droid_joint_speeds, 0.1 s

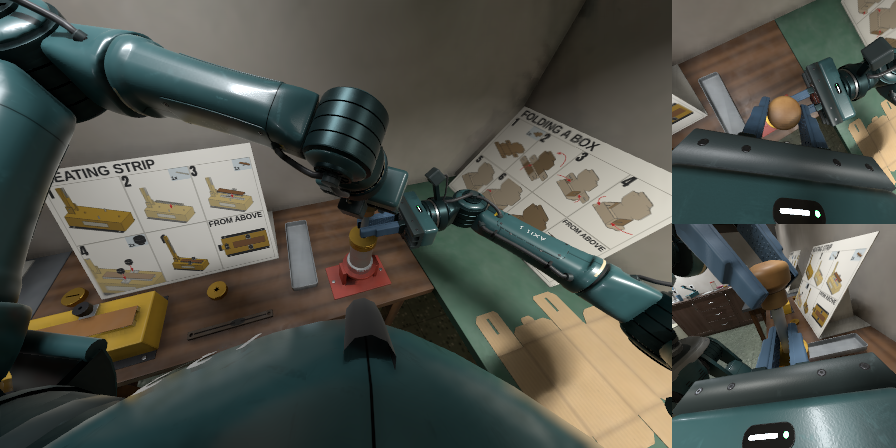R joints 49 42 -63 96 -35 59 -87, 402 -18 193, -27 96 -8, 96 27 0, 13. L joints 109 20 -95 123 -109 79 88, 404 -18 258, 54 -18 -83, -33 -94 -1, 40. Torso joints 428. Base. Head 6 48. Camera 108 8 524, 67 7 -74, 10 -99 0

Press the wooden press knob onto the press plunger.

[0.00, -0.01, 0.00, 0.00, 0.00, 0.00, 0.00, 1.00, -0.02, 0.00, -0.02, 0.00, -0.03, -0.01, 0.01, 0.73, 0.000, 0.000, 0.000, 0.00, 0.00, 0.00]
